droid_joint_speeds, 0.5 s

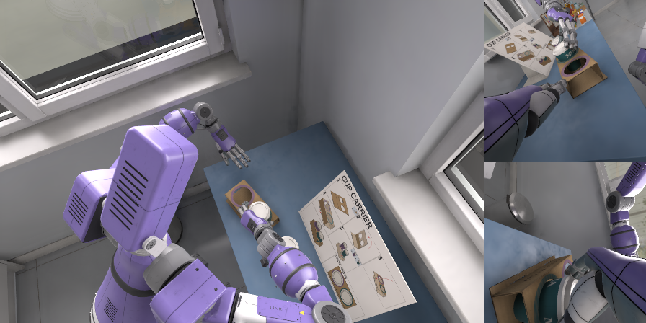R joints 100 60 -114 130 27 -17 -14, 380 -63 89, 57 20 -80, -26 96 6, 95, tips 15 -8 124, 21 102 125, 4 102 125, -13 103 121. L joints 66 42 -38 74 -87 83 99, 503 218 59, 0 -7 -100, 6 100 -7, 29, tips 55 -104 74, 27 -143 97, 4 -153 102, -18 -145 97. Torso joints 415. Base. Camera 164 -386 1276, 26 39 -88, 68 -72 -12

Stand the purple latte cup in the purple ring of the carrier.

[0.55, 0.09, -0.22, 0.23, 0.46, -0.06, -0.14, 0.00, 0.000, 0.000, 0.000, 0.000, 0.000, 0.000, 0.000, 0.000, 0.000, 0.000, 0.000, 0.000, 0.00, 0.00, 0.00, 0.00, 0.00, 0.00, 0.00, 0.70, 0.000, 0.000, 0.000, 0.000, 0.000, 0.000, 0.000, 0.000, 0.000, 0.000, 0.000, 0.000, 0.000, 0.000, 0.000, 0.000]
